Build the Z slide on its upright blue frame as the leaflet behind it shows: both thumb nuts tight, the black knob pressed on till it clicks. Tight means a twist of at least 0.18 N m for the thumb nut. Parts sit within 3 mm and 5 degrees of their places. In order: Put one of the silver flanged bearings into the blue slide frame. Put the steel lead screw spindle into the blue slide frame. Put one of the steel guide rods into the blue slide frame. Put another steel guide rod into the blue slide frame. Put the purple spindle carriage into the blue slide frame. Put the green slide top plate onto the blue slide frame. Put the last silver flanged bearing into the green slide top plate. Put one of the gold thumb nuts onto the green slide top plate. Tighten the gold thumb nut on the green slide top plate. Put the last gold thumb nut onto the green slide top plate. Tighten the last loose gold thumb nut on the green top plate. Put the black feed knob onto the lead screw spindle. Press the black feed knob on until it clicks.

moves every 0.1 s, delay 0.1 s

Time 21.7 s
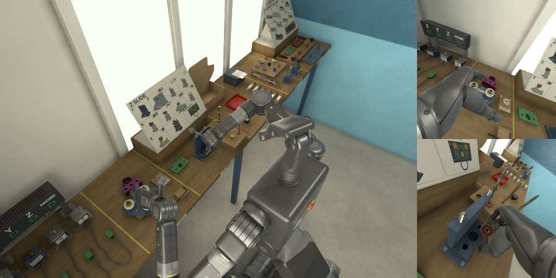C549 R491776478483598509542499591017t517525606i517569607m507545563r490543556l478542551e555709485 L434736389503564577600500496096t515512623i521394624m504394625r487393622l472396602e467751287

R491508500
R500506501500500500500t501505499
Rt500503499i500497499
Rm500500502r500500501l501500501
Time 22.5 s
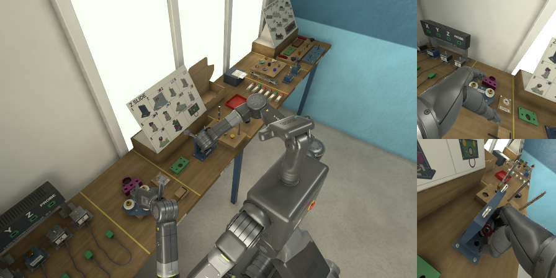C549 R489779478483598509542499591017t517525606i517570608m507544566r490542558l479541553e553710484 L434736389503564577600500496096t515512623i521394624m504394625r487393622l472396602e467751287

R501502500
R501504500
R501504500
R501505500
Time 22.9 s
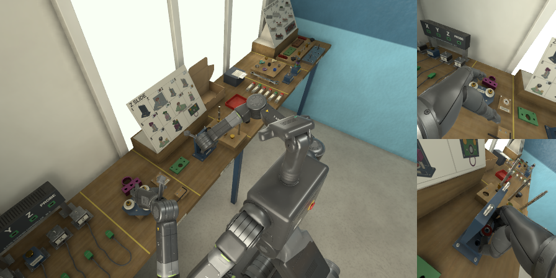C549 R489780478483598509542499591017t517525606i517570608m507544566r490541559l478540554e553711484 L434736389503564577600500496096t515512623i521394624m504394625r487393622l472396602e467751287

R501505500
R501505500
R501504500
R501503500
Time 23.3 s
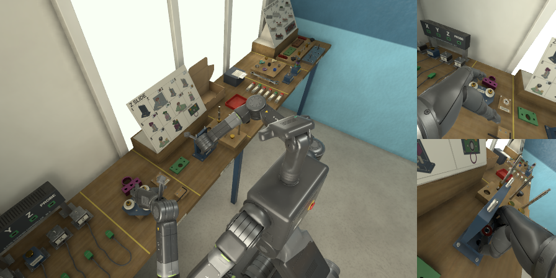C549 R488783478483598509542499591017t517525606i517570608m507544566r490541559l478540554e552712483 L434736389503564577600500496096t515512623i521394624m504394625r487393622l472396602e467751287

R502502500
hold
Rt501503499i501496498
Rt501504499i501495498r499501499l500500499
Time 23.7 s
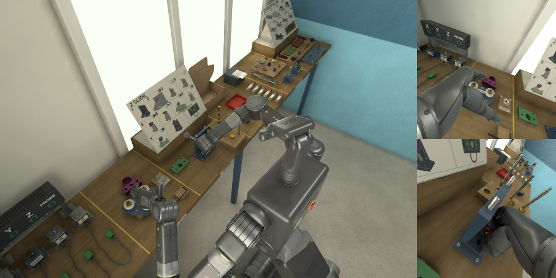C549 R489783478483598509542499591017t517525606i517569608m507544566r490541559l478540554e552713483 L434736389503564577600500496096t515512623i521394624m504394625r487393622l472396602e467751287

R501500500t501505499m500501498r499501498l500501499
Rt500504500i500496499
Rt500501500i500499500m500500499r501500500l501500500
Rt500499500i500501500m500499502r501499501l500499501
Rt500498500i500501500m500499502
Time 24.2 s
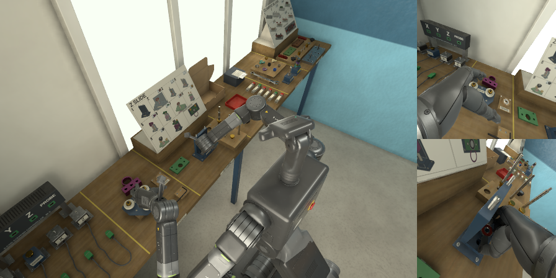C549 R489783478483598509542499591017t517525606i517570608m507545564r490542558l478541553e552713484 L434736389503564577600500496096t515512623i521394624m504394625r487393622l472396602e467751287

Rt500497500i500502500
R501500500i500503500
Rt499496500i499504500
Rt499496500i499504500
